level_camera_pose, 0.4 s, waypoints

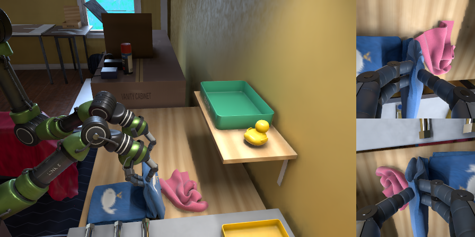R -94 575 570, 24 97 7, -96 25 -10, 3, tips 0 -10 142, 12 10 144, -12 10 145. L -110 575 702, 25 97 0, 96 -25 15, 4, tips 0 10 142, 12 -11 144, -12 -10 145. Base. Camera 776, 1 51 86, 100 -2 0
R477644392524597507404525490003t500500500i500500500m500500500 L472644426525597500596475515004t500500500i500500500m500500500 B500500500

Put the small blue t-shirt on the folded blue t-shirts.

R441664388559580511420560492000t500522487i500482491m500480491 L437664421560580504579440513000t500476486i500519491m500519491
